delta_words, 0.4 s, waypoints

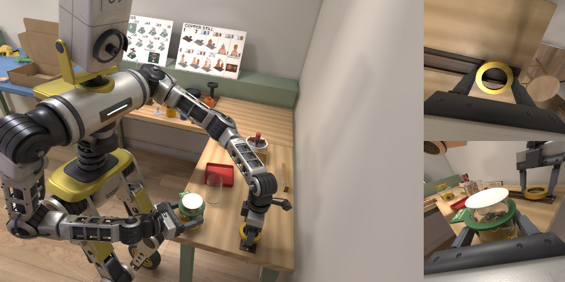R -4 689 577, 82 18 54, 55 1 -84, 80. L 189 705 525, 0 100 0, -24 0 -97, 73. Base. Camera 735, 5 57 82, 100 -9 0

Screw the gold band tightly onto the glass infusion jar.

R right 0 tipright 1 close 10 L left 1 up 8 tipaway 0 close 10 B500500500
